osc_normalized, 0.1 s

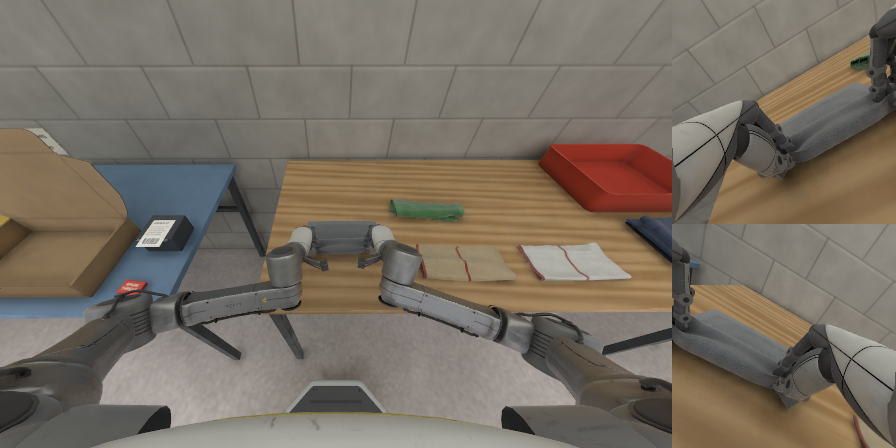R 568 -107 34, 28 15 -95, 96 -1 28, 2, tips 17 39 135, 24 56 136, 6 59 135, -11 53 130. L 563 74 33, 28 -15 -95, -96 0 -28, 3, tips 16 -38 135, 26 -55 136, 7 -59 136, -12 -50 130. Base. Head 0 49. Camera 133 0 644, 66 0 -75, 0 -100 0

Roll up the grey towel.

[0.000, 0.000, 0.018, -0.002, 0.083, 0.012, 1.00, 0.000, 0.000, 0.000, 0.000, 0.000, 0.000, 0.000, 0.000, 0.000, 0.000, 0.000, 0.000, 0.001, 0.001, 0.017, 0.005, 0.090, -0.011, 1.00, 0.000, 0.000, 0.000, 0.000, 0.000, 0.000, 0.000, 0.000, 0.000, 0.000, 0.000, 0.000, 0.000, 0.000, 0.000, 0.000, 0.000]
